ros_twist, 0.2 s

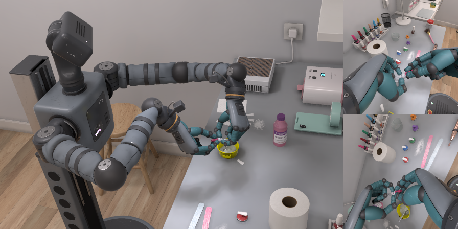R 490 21 209, 61 68 -41, 28 -67 -69, 2, tips 17 38 125, 24 56 125, 6 54 125, -10 43 56, -22 42 51. L 509 39 189, -46 -29 -84, -71 69 15, 2, tips 18 -34 106, 18 -57 108, 6 -44 67, -10 -42 59, -21 -41 54. Camera 768 -909 1041, -32 74 -60, 94 32 -11

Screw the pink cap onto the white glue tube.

right_twist: {linear: {x: 0.004, y: 0.002, z: 0.003}, angular: {x: 1.08, y: 1.21, z: -0.71}}
right_gripper: {position: 0.000}
right_thumb: {thumb_x: 0.000, thumb_y: 0.000, thumb_z: 0.000}
right_index: {index_x: 0.000, index_y: 0.000, index_z: 0.000}
right_middle: {middle_x: 0.000, middle_y: 0.000, middle_z: 0.000}
right_ring: {ring_x: 0.000, ring_y: 0.000, ring_z: 0.000}
right_little: {little_x: 0.000, little_y: 0.000, little_z: 0.000}
left_twist: {linear: {x: 0.002, y: -0.002, z: 0.001}, angular: {x: -0.39, y: -0.43, z: 0.28}}
left_gripper: {position: 0.000}
left_thumb: {thumb_x: 0.000, thumb_y: 0.000, thumb_z: 0.000}
left_index: {index_x: 0.000, index_y: 0.000, index_z: 0.000}
left_middle: {middle_x: 0.000, middle_y: 0.000, middle_z: 0.000}
left_ring: {ring_x: 0.000, ring_y: 0.000, ring_z: 0.000}
left_little: {little_x: 0.000, little_y: 0.000, little_z: 0.000}
